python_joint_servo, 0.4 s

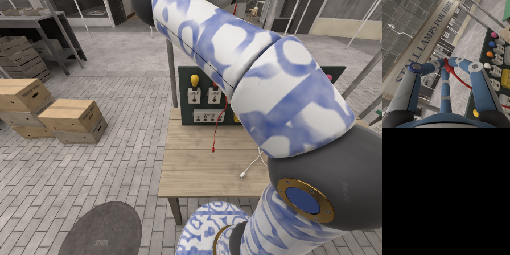R joints -37 0 1 77 86 -85 78, 500 25 771, 66 -74 8, 5 -6 -100, 13, tips 0 -12 145, 14 6 146, -15 6 146. Torso joints 569. Base. Head 0 46. Camera 20 151 775, 70 0 -72, 0 -100 0
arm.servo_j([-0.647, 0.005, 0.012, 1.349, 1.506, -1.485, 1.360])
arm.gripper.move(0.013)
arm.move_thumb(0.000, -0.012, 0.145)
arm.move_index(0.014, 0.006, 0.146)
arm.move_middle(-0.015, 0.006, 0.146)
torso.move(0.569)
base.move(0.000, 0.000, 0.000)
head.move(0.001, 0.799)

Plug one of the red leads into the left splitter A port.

arm.servo_j([-0.449, 0.364, 0.621, 0.948, 1.368, -1.570, 1.257])
arm.gripper.move(0.000)
arm.move_index(0.009, 0.005, 0.144)
arm.move_middle(-0.010, 0.005, 0.144)
